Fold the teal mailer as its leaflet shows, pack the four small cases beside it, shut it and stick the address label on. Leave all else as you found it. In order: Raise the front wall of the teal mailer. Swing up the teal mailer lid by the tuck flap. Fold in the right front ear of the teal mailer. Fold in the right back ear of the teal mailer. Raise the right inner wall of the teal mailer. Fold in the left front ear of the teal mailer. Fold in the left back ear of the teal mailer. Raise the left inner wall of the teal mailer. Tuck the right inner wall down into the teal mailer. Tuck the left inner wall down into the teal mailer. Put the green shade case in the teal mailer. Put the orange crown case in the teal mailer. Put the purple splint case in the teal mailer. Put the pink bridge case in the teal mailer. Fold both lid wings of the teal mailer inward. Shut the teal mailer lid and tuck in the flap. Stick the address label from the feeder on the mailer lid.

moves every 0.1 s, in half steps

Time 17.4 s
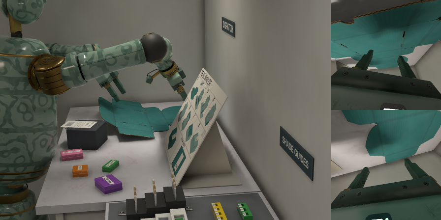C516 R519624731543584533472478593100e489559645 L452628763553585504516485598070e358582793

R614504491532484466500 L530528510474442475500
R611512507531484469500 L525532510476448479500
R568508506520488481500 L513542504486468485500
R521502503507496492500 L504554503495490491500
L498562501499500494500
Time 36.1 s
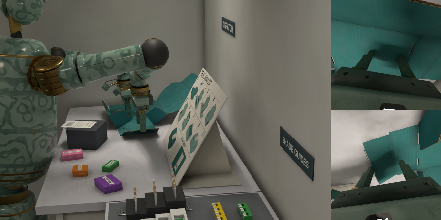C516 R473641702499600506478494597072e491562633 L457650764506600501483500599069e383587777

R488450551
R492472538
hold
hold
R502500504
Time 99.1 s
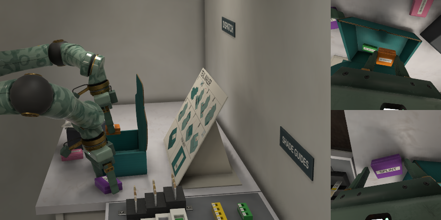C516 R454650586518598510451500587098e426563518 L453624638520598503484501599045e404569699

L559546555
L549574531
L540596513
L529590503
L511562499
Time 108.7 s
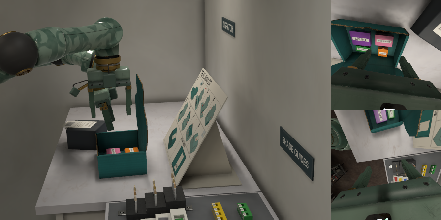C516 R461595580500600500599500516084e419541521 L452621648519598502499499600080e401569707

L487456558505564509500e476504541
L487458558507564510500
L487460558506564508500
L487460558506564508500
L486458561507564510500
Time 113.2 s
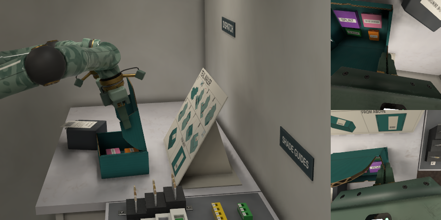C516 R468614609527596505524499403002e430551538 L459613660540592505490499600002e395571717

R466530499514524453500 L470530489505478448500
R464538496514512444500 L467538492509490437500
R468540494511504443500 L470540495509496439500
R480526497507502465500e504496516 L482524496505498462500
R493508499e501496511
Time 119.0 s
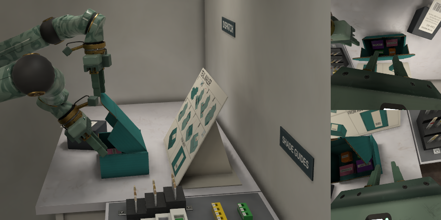C516 R453628592557581510515502401030e427553524 L446593633504600500516499599040e402548691

R534492404489486526500 L493508499
R551490445479468515500 L483516502502502499500
R569490481471450504500 L475526499502504499500
R577488497466442499500 L472530498
R578488499468440498500 L472532498499502498500
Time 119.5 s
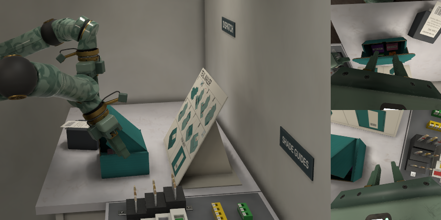C516 R468625582545589509548484413030e420552512 L441597633504600501517499598040e402550694

R577488497468440498500e514498524 L474534497501498497500
R573490499468440498500 L476534497501494497500
R572496509469440500500 L479534497500494496500
R570502523470438499500 L479536497500494496500
R565508532472438498500 L481536498500490496500
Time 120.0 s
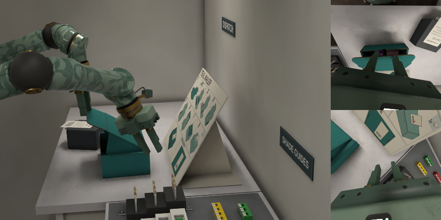C516 R489624583540591508586466461030e426552523 L435607632508600501513498599040e401553698

R564512537471438497500 L483536497500486496500
R559512542472438498500 L486534498500486496500
R549512552475444499500 L487532500499488498500
R517510579486466498500 L491520500499492498500
R485506607495488498500
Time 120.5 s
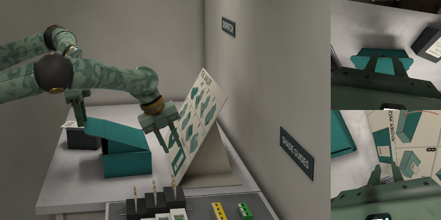C516 R503627597536593507592463514030e433557544 L432615631512599502502498600040e402556699

R468504619
R465504621
R464510619
R464520615
R473546592
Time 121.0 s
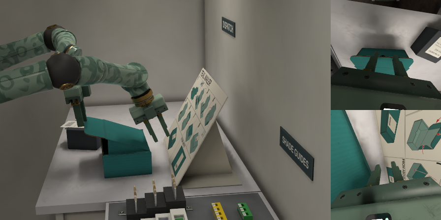C516 R494630631537593506591463515030e432561570 L432615632512599502502498600040e402556699

R484568562
R493550530
hold
L499500498
hold
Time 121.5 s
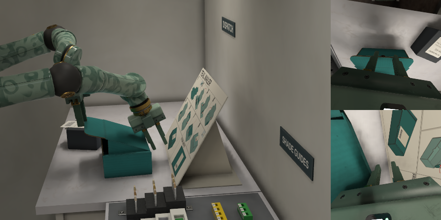C516 R492640639537593506591462516030e431568579 L432615632512599502502498600040e402556699

hold
hold
R495506498 L496512500500496500500e503510501
R490514498 L493528499501490497500e505522502
R493518499 L491548500499482494500e504524504
R496522502 L492560502498478492500e504526504
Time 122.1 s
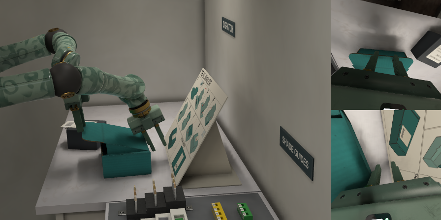C516 R491641639537593507591462515029e431569578 L431620631513599502496498600040e403559699

R501524502 L495552503499480494500
R503526501 L496536502498486496500
R503524501 L497518499498494496500
R503522501
L500500500
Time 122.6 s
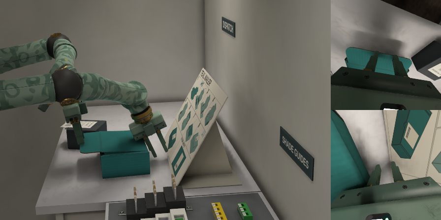C516 R492647639537593506592463516029e431573580 L429630632517598503484500599040e403563700

R500508500
hold
R500504500
hold
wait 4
L498520487
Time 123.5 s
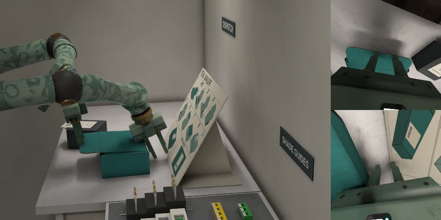C516 R492647639536593506592463516030e431574580 L429631631518598503484500599040e403564700

L498540479
L496546484
L494546492
L495550498
R500498500 L501546502
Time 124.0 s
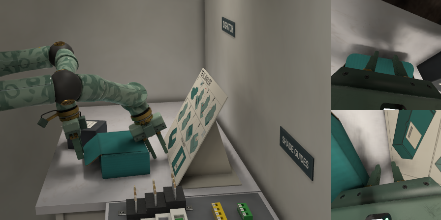C516 R492647639536593506592463516030e431574580 L429643629518598503484500599040e406571696

R497492499 L513520503
R493484499 L524488503
R488482499 L527470504
R487484500 L528466506
R491484500 L525464505
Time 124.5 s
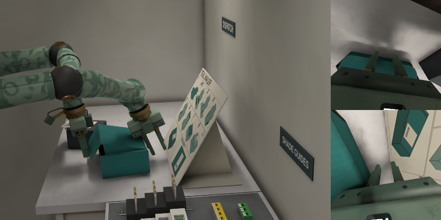C516 R491644639537593507591463516029e432571578 L434639630517599503483500599040e405571696

R494484501 L522466504
R494490501 L514478502
hold
L503496501
hold
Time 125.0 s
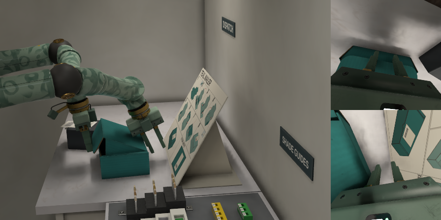C516 R490643639537593506591463516030e432569578 L436636630517599503483500599040e405568696

L501498502500500500500
R497496499 L503496501
R496490500 L508484498500498500500
R493486499 L513472495
R492484497 L521472496502498499500
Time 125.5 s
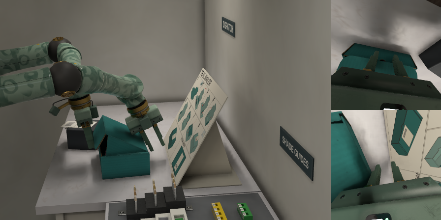C516 R490641639537593506591462516029e432567577 L438633629516599503482500598040e405566695

R493488499 L528480502501498497500
R496492500 L532488506499498498500
L533492508
R502508499 L518498504
R507522501 L502502499
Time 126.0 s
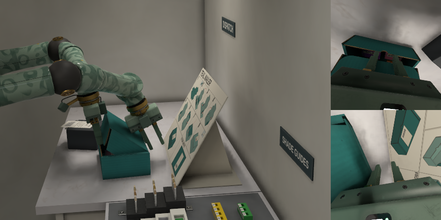C516 R489640639537593506591463516030e432567577 L444631630517599503481500598040e406566694

R509530500 L497502499
R510532502 Le501506502
R510534502 L500498500
R510534502 L500496500
R510528502
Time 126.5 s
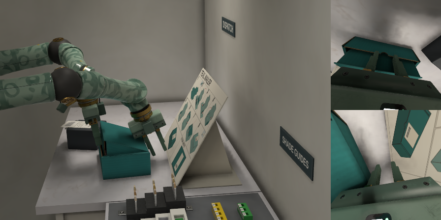C516 R491645639535593506592464516029e431572580 L444631630517599503482500598040e406567694

hold
hold
hold
R503512501 L479470497
R505514502 L464446496
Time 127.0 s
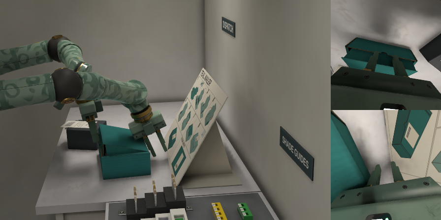C516 R492646639535593506592464516030e431573580 L441626629517598503481500598040e405565695

L498456501
R503512501 L542482508
L544512507
L522534504
R504510500 L506536504
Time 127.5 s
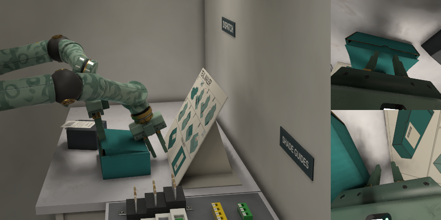C516 R492647639536593506592464516029e431573580 L447626630517599503481500598040e406564694

L503528501
L500516500
L500506500
hold
hold
L500508500
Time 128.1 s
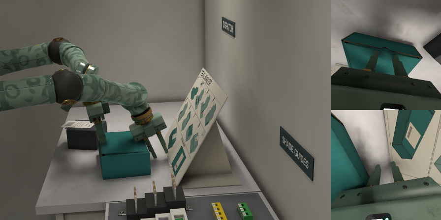C516 R492647639536593506592463516030e431574580 L447630631517598503481500598040e406567694

L500514500
L500516500
L498516501
hold
hold
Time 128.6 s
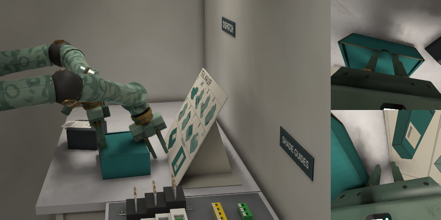C516 R492647639537593506591463516030e431574580 L447633631517598503481501598040e406569694

hold
R493450499500500500506 L495468507501500502492
R483400493 L491432518
R478384471 L489418537
R477398446500498500500 L486432552499500498500
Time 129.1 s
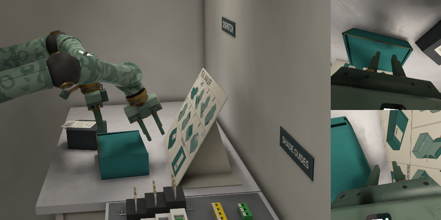C516 R489631637537593506591463516036e432561574 L446621635517599503481500598032e404561698

R477422424497488504500e496422412 L490450559489496496500e465490572
R472446409492474506500 L490466556475494495500
R467468396489460510500 L488482551462492492500
R464484386487450513500 L484494548453490488500
R464492381485444514500 L486500547449488488500
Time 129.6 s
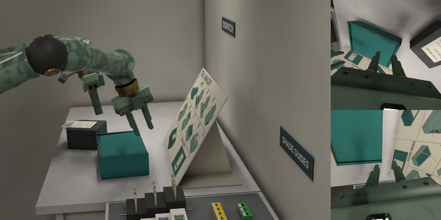C516 R480618608527596509583472549036e429546546 L442613652526593473476533591032e389567723

R463492382485444514500 L487498549449488488500
R462492380486444516500 L487496549448490486500
R462492380486444516500 L486496547448490486500
R464492379485444514500e465508413 L486496547449490488500
R464492379485444514500e463514418 L487494549449490488500
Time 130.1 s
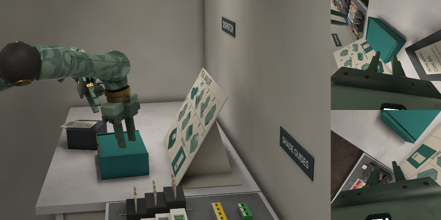C516 R470615575510599507548490587036e421546519 L439612666541565436474575561032e362584743

R463492378485444514500e462518425 L487492549447488489500
R464492386485448514500e463518436 L489492548451488487500
R477496429491468509500 L494494532470494490500
R494498476496488504500 L498498510490498498500
R502500495 L502500499
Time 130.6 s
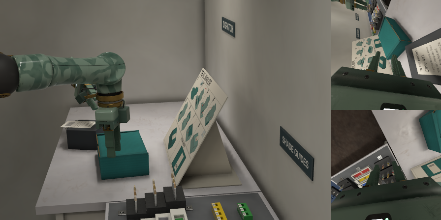C516 R464614557500600500520500598036e413549505 L438611674550542424477591535032e345589747

hold
hold
hold
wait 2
L497498499
hold
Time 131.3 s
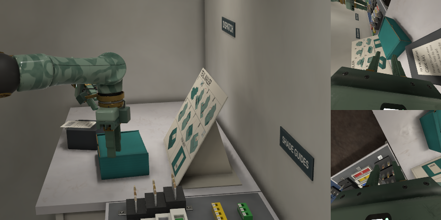C516 R464614556500600500520500598036e413549506 L438611674549543424477591536032e345589747

hold
hold
B499499504
B495496516
B490491533
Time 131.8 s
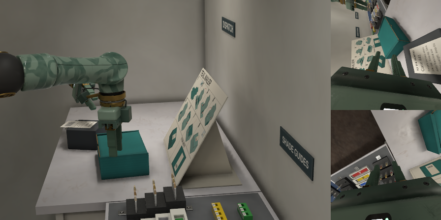C516 R465615560500600500516500599036e415549506 L434611677552543426475590535032e341589747

R496498500 B486486548
B483483558
B482482564
B482482565
B483483560
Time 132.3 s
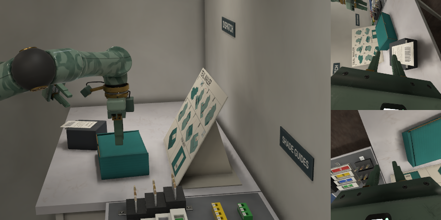C516 R465614582500600500493500600036e429549518 L409611688568542440468591528032e304589736

B485486551
B489489538
B494494521
hold
hold
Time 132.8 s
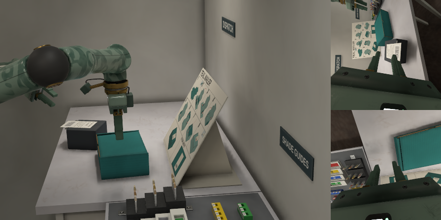C516 R464614591500600500484500599036e435549525 L397611691573542447466591525032e285589727

L500500500
hold
hold
hold
L502530504486502482500
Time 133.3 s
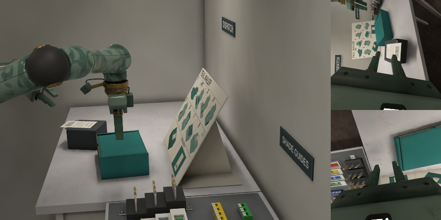C516 R464614591500600500484500599036e435549525 L398611691574540445468592524032e285589727

L504560507473504464500
L505572511471502461500e492608466
L507568510474500462500e501624453
L508558503481498471500e509608451
L512548494486498482500e516582456
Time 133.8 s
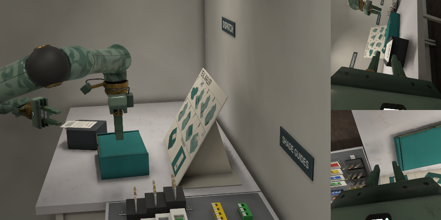C516 R464614591500600500484500599036e435549525 L400629694580503440498600502032e284615718

L524528481e525556469
L533510472499500498500e530538480
L536500470e532528484
L534498474e530522485
L521498485e520514490
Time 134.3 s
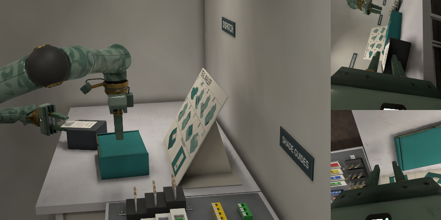C516 R464614591500600500484500599036e435549525 L409632687580500440500600500032e292627711

Le505504497
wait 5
L498500501
hold
L500500500
hold
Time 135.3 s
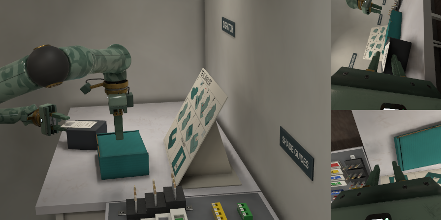C516 R464614591500600500484500599036e435549525 L409632687580500440500600500032e293627711

hold
L500498500500500500468
hold
hold
hold
hold
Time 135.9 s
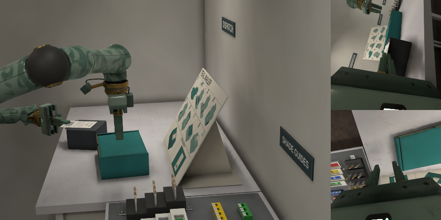C516 R464614591500600500484500599036e435549525 L409632687580500440500600500000e293627711

hold
L497488499
L497466499e497496504
L497444499e498494505
L499432498e500488509
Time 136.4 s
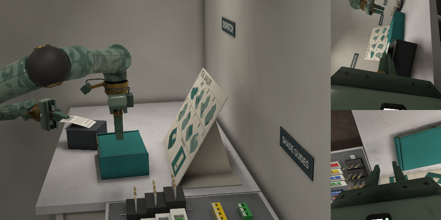C516 R464614591500600500484500599036e435549525 L409625687580500440500600500000e293626712

L503426496
L506426490
L523446466501494502500
L548478431501484506500
L552498426500484504500
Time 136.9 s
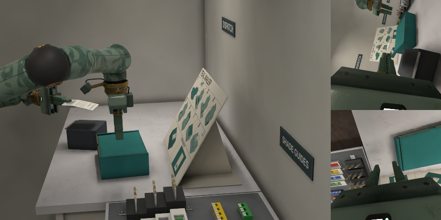C516 R464614591500600500484500599036e435549525 L415610679583503444497600500000e298619717

L535500449499490503500
L519502468499492503500
L515506477501494502500
L516506478502494504500e527462518
L515502472e527480509
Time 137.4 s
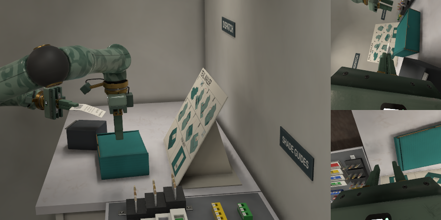C516 R464614591500600500484500599036e435549525 L422611669587505451495600500000e306611721

L514500470500498500500
L516502474498496501500
L522504473499492503500
L541506443500486504500
L563510412501480506500
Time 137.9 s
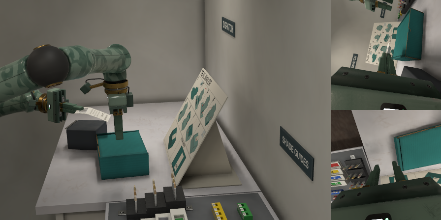C516 R464614591500600500484500599036e435549525 L429612658589506455493600499000e315627709

L573510400500476509500
L574510398500476509500
L571510397499478507500
L565510402501480506500e565518355
L538506438502488504500
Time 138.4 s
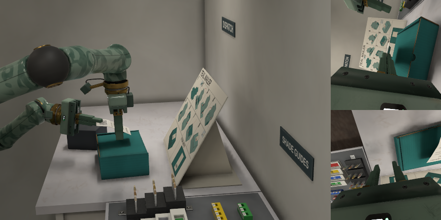C516 R464614591500600500484500599036e435549525 L448616630596513475485599497000e337644667

L512500476501496502500
hold
L497500499
hold
hold
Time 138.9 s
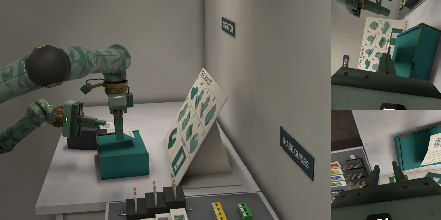C516 R464614591500600500484500599036e435549525 L450616627596514476485599497000e338644663

R502504553 L501518497
R505508607500498500500 L501536497
R505512630 L504542503
R506514627500498500500 L503540501
R505522612502496499500 L500534496
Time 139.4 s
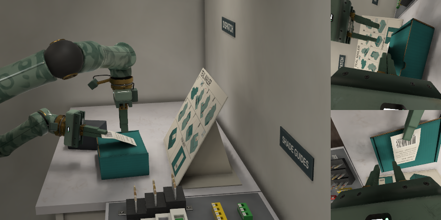C516 R466617616499600499482501598036e439550550 L451625627596514476485599497000e335646662

R503536595 L498530496
R501558555 L500520500
R500570518 L500512500
R500556500
R499534498
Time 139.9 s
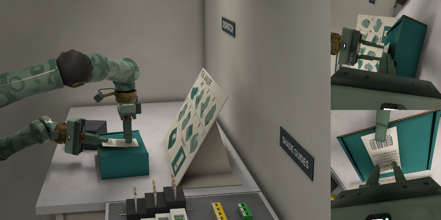C516 R467631629500600500481500598036e441559564 L451630627596514476485599497000e333647662

R500520500
R500516500
R500518500
hold
hold
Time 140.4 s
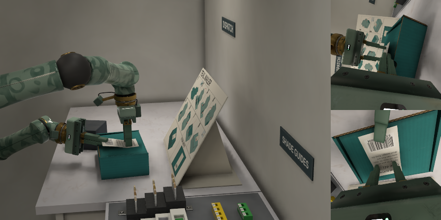C516 R467633629500600500481500598036e441560564 L451630627596514476485599497000e333646662

L497484499500502500530
L489472501e502498513
L444470513e463512521
R501512497 L401476526500500500500e425526529
R500492500 L403468525e430520526
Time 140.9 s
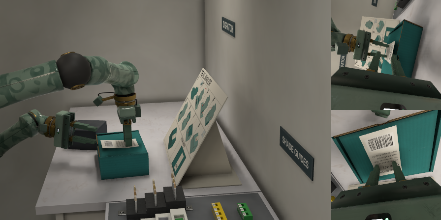C516 R467633629501600500481500598036e441560564 L439624630596514476485599497030e326649666

R495472498 L427462519e455510521
R467476492 L460472509e479502511
R439500486 Le493500504
R456524489
R485536497 L500500500
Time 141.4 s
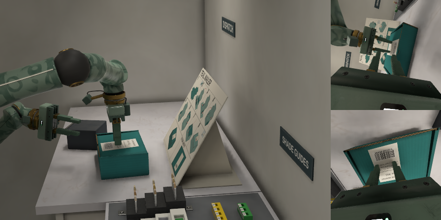C516 R458632627500600500481500598036e441557560 L429619632596514476485599497030e320650669

R497526499
R499512498
R500492500
R495472498
R468474494
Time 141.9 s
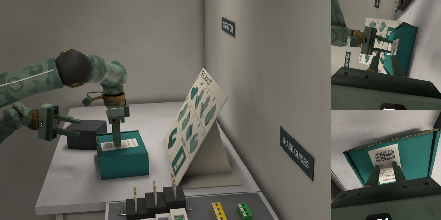C516 R458631627500600500481500598036e441556559 L429619632596514476484599497030e320650669

R442498487
R457524490
R486536498
R498526501
hold
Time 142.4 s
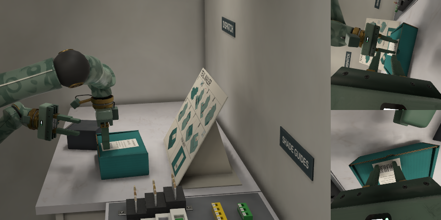C516 R450634626501600500481500598036e441557557 L429619632596514476485599497030e320650669

hold
hold
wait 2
L503500501
L504500503
hold
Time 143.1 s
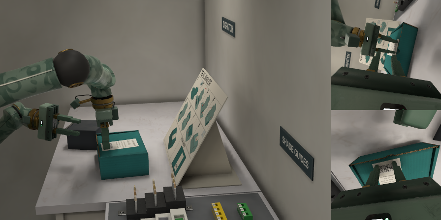C516 R450634626501600500481500598036e441557557 L429619632596514476485599497030e320650669

hold
hold
R500486500
R503456496
R508436480
R515436459
